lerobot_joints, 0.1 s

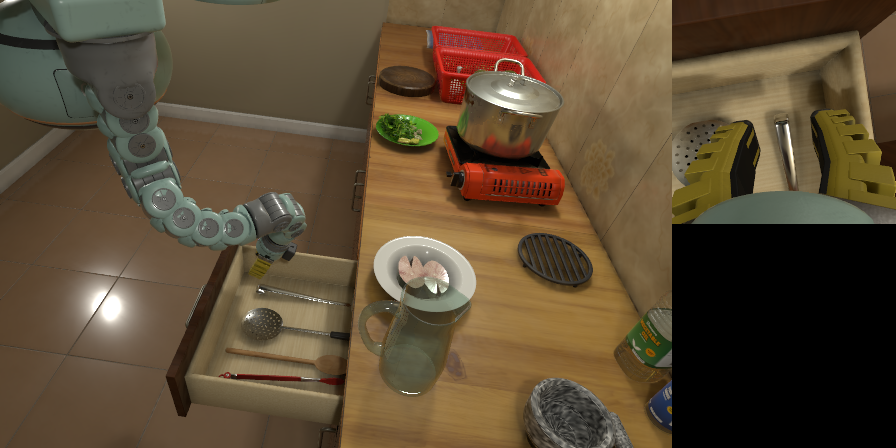R joints -87 2 22 22 65 -36 45, 286 218 119, -36 -23 -90, -69 72 9, 41. Torso joints 615. Camera 972 -169 932, -56 52 -65, 62 78 9
{"j1.pos": -86.9, "j2.pos": 1.7, "j3.pos": 21.8, "j4.pos": 22.1, "j5.pos": 64.6, "j6.pos": -36.2, "j7.pos": 45.3, "grip.pos": 47, "t1.pos": 614.7}

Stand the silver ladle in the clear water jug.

{"j1.pos": -86.0, "j2.pos": 1.8, "j3.pos": 21.8, "j4.pos": 22.4, "j5.pos": 64.8, "j6.pos": -36.5, "j7.pos": 45.7, "grip.pos": 45, "t1.pos": 589.9}
